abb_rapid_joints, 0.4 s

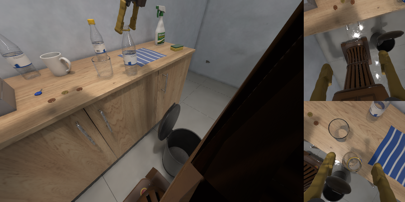R joints 138 10 -15 96 44 -27 -75, 560 -348 939, 39 14 -91, 34 -94 0, 80. L joints 117 3 80 83 117 86 -103, 426 -59 1041, 0 0 -100, 0 -100 0, 100. Torso joints 357. Camera 145 -60 1004, 49 -53 -69, -72 -69 1
T_ROB_R: MoveAbsJ [137.9,9.6,-15.3,95.9,44.4,-26.7,-74.8], vmax, fine, tool0;
T_ROB_R: g_MoveTo 80.0;
T_ROB_L: MoveAbsJ [116.7,2.6,80.3,82.8,116.6,85.7,-103.1], vmax, fine, tool0;
T_ROB_L: g_MoveTo 100.0;
Set_torso [356.6];

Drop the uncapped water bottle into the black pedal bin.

T_ROB_R: MoveAbsJ [136.0,10.0,-14.3,95.0,45.3,-25.2,-75.6], vmax, fine, tool0;
T_ROB_R: g_MoveTo 40.0;
T_ROB_L: MoveAbsJ [116.6,2.6,80.3,82.7,116.6,85.7,-103.2], vmax, fine, tool0;
